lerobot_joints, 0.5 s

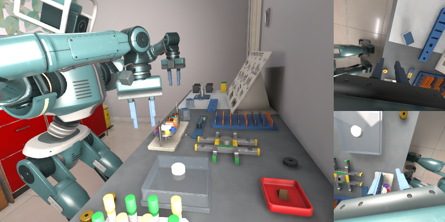R joints 108 46 -93 110 -75 94 -48, 416 -177 118, 0 1 -100, -92 -38 -1, 36. L joints 123 68 -104 116 -71 100 -42, 373 303 147, -1 0 -100, 100 0 -1, 30. Torso joints 251. Base. Camera 633 -615 290, -31 91 -29, 95 30 -8
{"right_j1.pos": 107.9, "right_j2.pos": 46.2, "right_j3.pos": -93.2, "right_j4.pos": 110.1, "right_j5.pos": -75.0, "right_j6.pos": 94.4, "right_j7.pos": -48.1, "right_grip.pos": 33, "left_j1.pos": 123.3, "left_j2.pos": 68.3, "left_j3.pos": -103.6, "left_j4.pos": 116.2, "left_j5.pos": -71.1, "left_j6.pos": 100.5, "left_j7.pos": -41.8, "left_grip.pos": 27, "t1.pos": 251.0, "forward.pos": 0.0, "left.pos": 0.0, "turn_left.pos": 0.0}

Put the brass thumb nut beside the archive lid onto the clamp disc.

{"right_j1.pos": 104.9, "right_j2.pos": 66.4, "right_j3.pos": -91.9, "right_j4.pos": 113.2, "right_j5.pos": -79.7, "right_j6.pos": 98.2, "right_j7.pos": -88.9, "right_grip.pos": 33, "left_j1.pos": 123.4, "left_j2.pos": 68.2, "left_j3.pos": -103.6, "left_j4.pos": 116.2, "left_j5.pos": -71.1, "left_j6.pos": 100.5, "left_j7.pos": -41.8, "left_grip.pos": 27, "t1.pos": 250.5, "forward.pos": 0.1, "left.pos": 0.0, "turn_left.pos": 0.0}
